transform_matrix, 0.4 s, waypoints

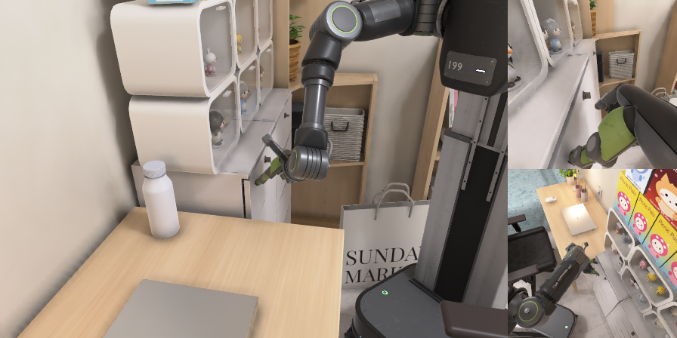R 458 -258 796, 37 -64 -67, -86 -50 1, 51, tips 17 5 113, 17 95 111, 7 50 70, -12 47 63, -25 44 58. Camera 916 456 1268, -44 -76 -48, -85 52 -4
matrix: 0.343 -0.864 0.369 0.458 -0.578 -0.504 -0.642 -0.258 0.740 0.006 -0.672 0.796; gripper: 0.051; thumb: 0.017 0.005 0.113; index: 0.017 0.095 0.111; middle: 0.007 0.050 0.070; ring: -0.012 0.047 0.063; little: -0.025 0.044 0.058

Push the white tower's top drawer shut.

matrix: 0.339 -0.865 0.369 0.462 -0.579 -0.501 -0.643 -0.261 0.741 0.005 -0.671 0.796; gripper: 0.052; thumb: 0.018 0.005 0.113; middle: 0.007 0.050 0.071; ring: -0.012 0.047 0.064; little: -0.025 0.044 0.057
